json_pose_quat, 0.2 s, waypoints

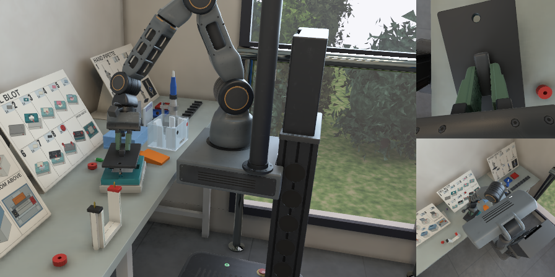R 342 214 113, -12 41 -90, 95 32 2, 16. Base. Camera -199 1250 605, 24 -90 -37, -96 -27 4
{"arm": {"position": [0.342, 0.214, 0.113], "rotation": [0.172, -0.565, -0.795, -0.137], "gripper": 0.016}, "base": [0.000, 0.000, 0.000]}

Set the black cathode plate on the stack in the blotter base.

{"arm": {"position": [0.342, 0.212, 0.113], "rotation": [0.173, -0.565, -0.795, -0.137], "gripper": 0.008}}
